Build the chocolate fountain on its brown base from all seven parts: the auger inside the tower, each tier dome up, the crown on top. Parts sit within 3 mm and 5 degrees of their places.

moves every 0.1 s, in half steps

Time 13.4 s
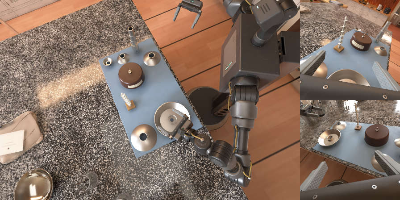C571 R534673423455555430416501554110e581667521 L505692288431537561564493577110e591708222

hold
R500496500 L500496500
R500486500e500486500 L500486500e500486500
R500472500e500472500 L500472500e500472500
R500458500e500458500 L502458501e500458500
R502448501e498450499 L502448501e496450499
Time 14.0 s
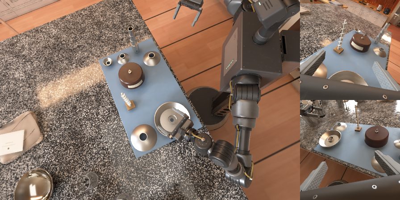C571 R534668423455555430416501554110e581662521 L505687288431537561564493577110e591704222

R502442501e499446497 L500442500e496444499
R500446500e498448499 L500446500e498448499
R500452500e500452500 L500452500e500452500
R500454500e500454500 L500454500e500454500
R500456500e500456500 L500456500e500456500
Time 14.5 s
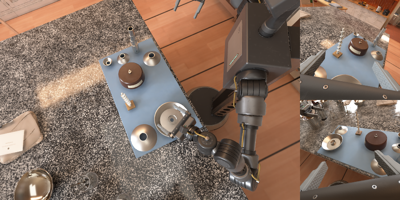C571 R534654423455555430416501554110e581650521 L505674288431538561564493577110e590691221

R500458500e500458500 L500456500e500458500
R500456500e500456500 L500454500e500456500
R500456500e500456500 L500456500e500456500
R500456500e500456500 L500458500e502458501
R502458501e500456500 L500458500e502458501
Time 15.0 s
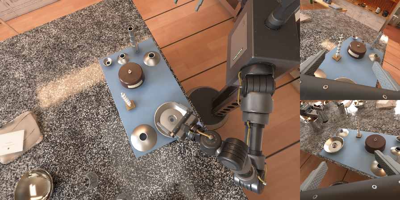C571 R534643423455555430416501554110e581639521 L505663288431538561564493577110e590680221

R502462501e501460503 L500462500e504460501
R500470500e503466503 L502470501e506468502
L502486501
hold
hold
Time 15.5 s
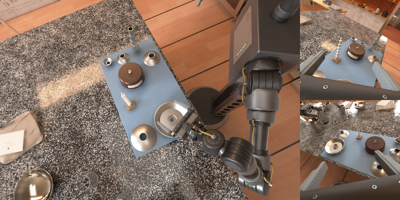C571 R534638423455555430416501554110e581632521 L505658288431537561564493577110e591674222

hold
hold
hold
B500500502
B501500511
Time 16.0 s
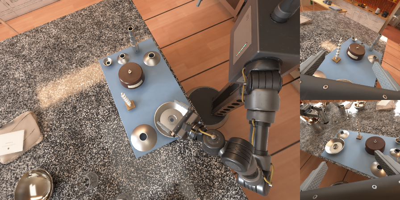C571 R534638423456555429416501554110e581632521 L505657288430537561564493577110e591673222

B502500525
B503500539
R498500495 L500502496 B504500551
B505500560
L501500496 B506500569
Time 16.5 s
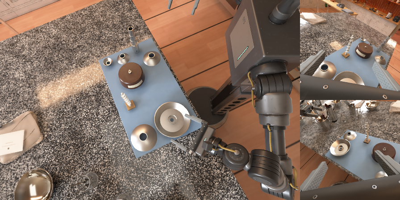C571 R524638405468555423408501539110e557632512 L519658268421538549550493586110e612674218

B506500575
L503498499 B507500579
R501498498 B507500578
B507500577
B506500571
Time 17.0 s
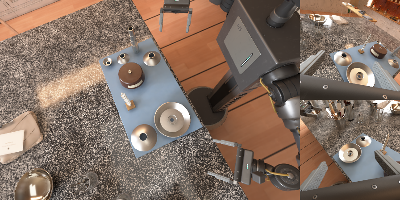C571 R516638374491555417401501512110e518632487 L549657241411538525524493597110e651674219

B505500564
B504500556
B503500543
R500500504 L499500504 B503500530
L497500503 B502500516
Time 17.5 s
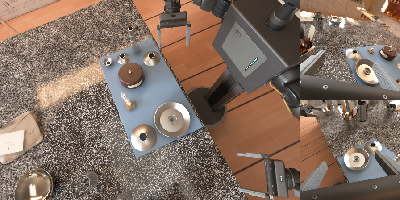C571 R515638356504555417400501495110e497632464 L570658229408537510508493599110e677674225

R498500506 L494500504
hold
hold
L502498501
hold
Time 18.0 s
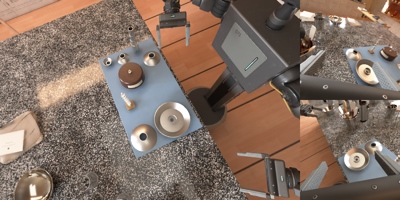C571 R515638356505555417400501495110e496632463 L570657230408537510508493599110e678674225

hold
hold
hold
hold
hold
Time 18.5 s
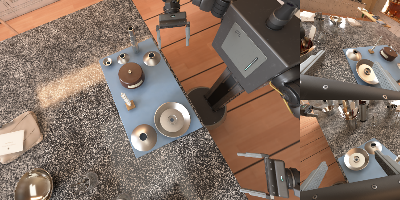C571 R515638356505555417400501495110e496632463 L570657230408537510508493599110e678673225

hold
R500518489507506499497
R501540477514510497491
R501568460521516496500e479474435
R501584449526520495485e480458427
R503596445527524496500e485446410
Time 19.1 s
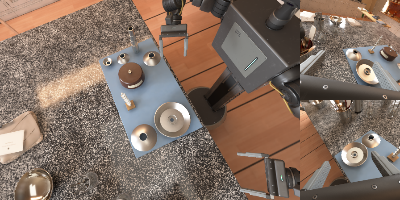C571 R515650349499565424400504506095e493627452 L570657230408538510508493599110e678673225

R503600445529524497495e486444400
R503600445527522496500e492448391
R503600443526522495500e494464381
R503600443524520494500e499476379
R503602443524518494500e502496378
